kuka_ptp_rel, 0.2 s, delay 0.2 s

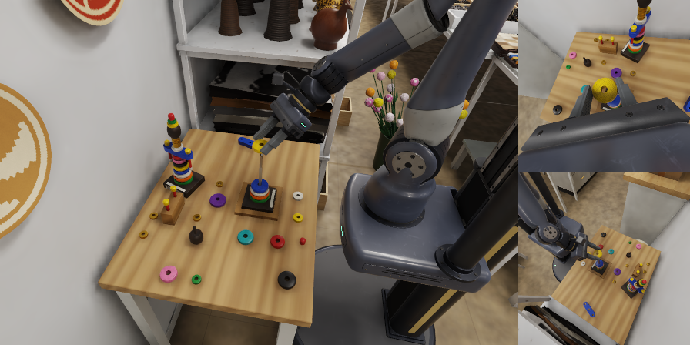R joints 24 6 128 69 38 71, 405 -14 219, 61 36 -70, 50 -86 0, 45. Torso joints 471. Base. Camera 310 577 677, 12 -72 -68, -98 -19 2

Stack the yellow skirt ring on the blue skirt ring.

PTP_REL {A1 -0.10, A2 3.23, A3 1.04, A4 5.55, A5 -1.13, A6 -6.83}
GRIP(35.5)
